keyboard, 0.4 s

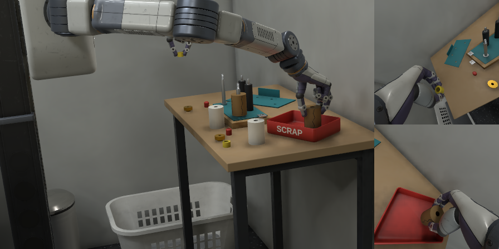R 315 469 1664, 0 100 0, 90 0 43, 36, tips 15 20 124, 25 71 125, 6 71 125, -10 42 56, -22 41 51. L -53 362 2167, -1 100 0, -97 -1 -24, 14, tips 15 -31 124, 24 -61 125, 6 -60 125, -10 -43 56, -22 -41 51. Base. Camera 540, -2 28 96, 100 8 0

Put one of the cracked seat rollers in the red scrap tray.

R> f8 x15 thumb 0 -7 3 index 0 4 1 middle 1 3 1 L> x14
